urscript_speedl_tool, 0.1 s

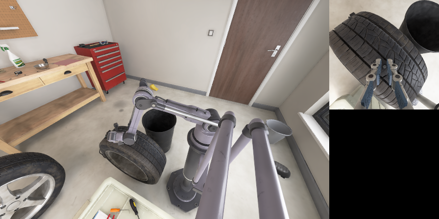R -304 709 501, -5 84 55, 94 -14 31, 14. Camera 1396, 0 64 76, 100 0 0

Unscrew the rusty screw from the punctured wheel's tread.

speedl(in_tool([0.017, 0.012, -0.012, -0.36, -0.11, 0.56]), a=5)
rq_move(203)
